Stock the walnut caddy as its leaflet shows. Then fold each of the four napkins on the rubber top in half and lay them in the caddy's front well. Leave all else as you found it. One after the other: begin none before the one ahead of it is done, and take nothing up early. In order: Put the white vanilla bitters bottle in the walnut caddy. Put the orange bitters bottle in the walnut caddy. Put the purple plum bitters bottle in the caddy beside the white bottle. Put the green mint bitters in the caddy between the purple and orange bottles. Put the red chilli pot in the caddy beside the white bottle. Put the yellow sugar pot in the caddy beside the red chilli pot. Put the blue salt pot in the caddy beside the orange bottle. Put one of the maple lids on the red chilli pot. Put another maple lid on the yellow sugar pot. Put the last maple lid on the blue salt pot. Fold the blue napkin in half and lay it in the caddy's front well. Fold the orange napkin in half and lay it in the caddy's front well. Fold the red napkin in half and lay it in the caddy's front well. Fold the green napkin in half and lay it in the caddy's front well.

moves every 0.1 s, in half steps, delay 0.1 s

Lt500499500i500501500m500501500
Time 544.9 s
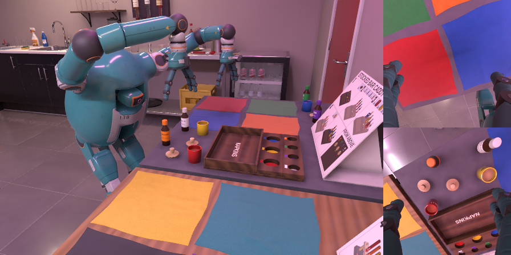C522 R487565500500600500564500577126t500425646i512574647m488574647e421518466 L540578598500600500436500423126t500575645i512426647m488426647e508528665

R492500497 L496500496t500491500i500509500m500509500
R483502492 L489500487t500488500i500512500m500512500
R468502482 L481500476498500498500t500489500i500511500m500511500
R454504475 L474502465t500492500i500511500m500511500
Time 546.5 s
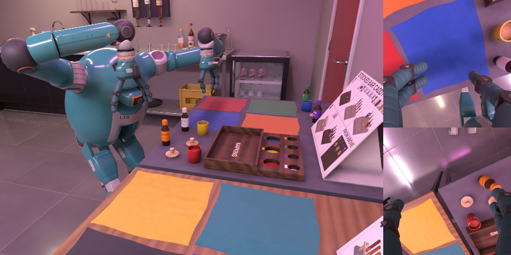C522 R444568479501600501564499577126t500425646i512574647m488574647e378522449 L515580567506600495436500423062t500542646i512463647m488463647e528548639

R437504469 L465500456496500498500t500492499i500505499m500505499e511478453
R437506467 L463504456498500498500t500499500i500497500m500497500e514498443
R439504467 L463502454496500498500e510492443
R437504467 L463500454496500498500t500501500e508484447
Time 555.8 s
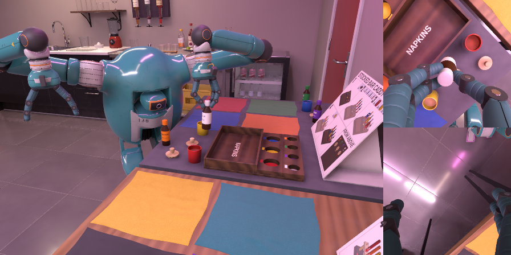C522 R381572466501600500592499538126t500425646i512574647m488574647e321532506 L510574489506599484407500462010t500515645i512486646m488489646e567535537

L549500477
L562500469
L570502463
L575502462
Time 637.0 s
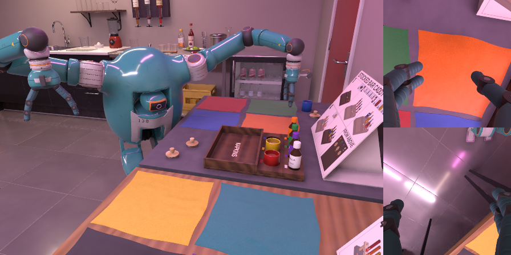C522 R381572466501600500593499538126t500425646i512574647m488574647e321532506 L608592554500600504481504402071t500545645i512456646m488457647e568526614

L566502574498492500500
L564502573498494500500
L564502573498494498500
L565502571498494498500e504510500
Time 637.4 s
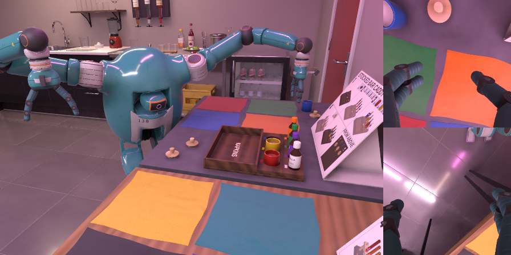C522 R381572466501600500592499538126t500425646i512574647m488574647e321532506 L622593569499600502487502401071t500545645i512456646m488457647e566525617

L565502571498494500500
L565502571498494500500
L563504571500494498500
L559506565500494498500
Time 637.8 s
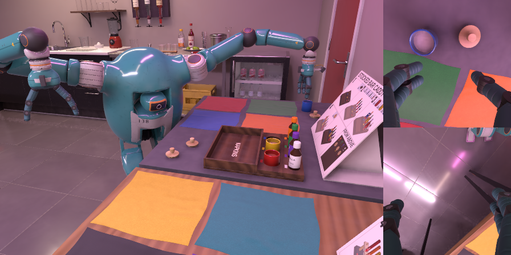C522 R381572466501600500592499538126t500425646i512574647m488574647e321533506 L637593585500600500491500400071t500545645i512456646m488457647e568528615

L550512556500494500500
L531522534
L513530513
L502520502500500498500
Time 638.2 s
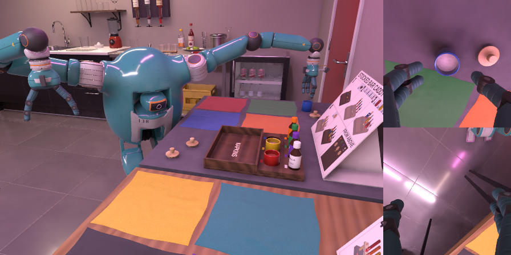C522 R381572466501600500593499538126t500425646i512574647m488574647e321533506 L646597594499600500494500400071t500545645i512456646m488457647e573532609

L500506500
hold
hold
L500506498t500499500i500501500
L498514498t500495500i500504500m500503500
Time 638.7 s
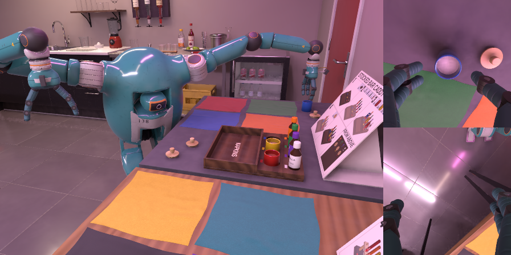C522 R381572466501600500593499538126t500425646i512574647m488574647e321533506 L646599594500600500494500400071t500545645i512456646m488457647e573532609

L498522498t500497500i500502500
L498528498t500495500i500504500m500504500
L498532498t500501500i500501500m500501500
L500530500t500501500
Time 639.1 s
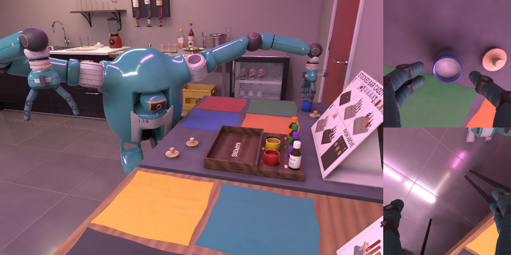C522 R381572466501600500592499538126t500425646i512574647m488574647e321533506 L646603594500600500495500400065t500541645i512459646m488459647e573532609

L500524500i500499500
L500516500
L500508500
hold
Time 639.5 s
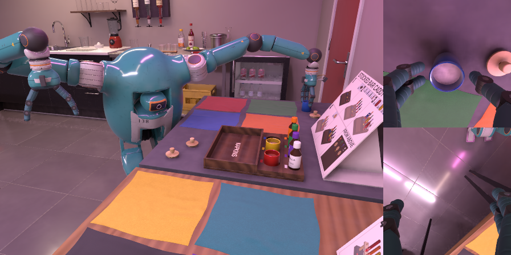C522 R381572466501600500592499538126t500425646i512574647m488574647e321533506 L645608594500600500495500400065t500542645i512460646m488459647e574533608

hold
Lt500496500i500504500m500504500
Lt500495500i500505500m500505500
Lt500495500m500505500
Lt500495500i500505500m500505500
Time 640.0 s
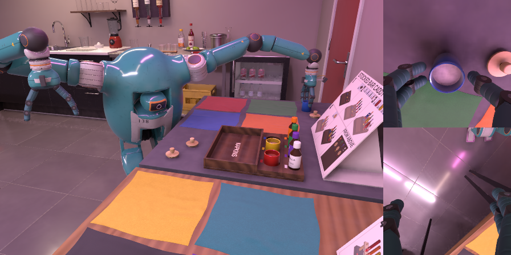C522 R381572466501600500592499538126t500425646i512574647m488574647e321533506 L645609594500600500495500400059t500539645i512462646m488463647e574533608

Lt500495500i500505500m500505500
Lt500495500i500505500m500505500
Lt500495500i500505500m500505500
Lt500495500i500505500m500505500
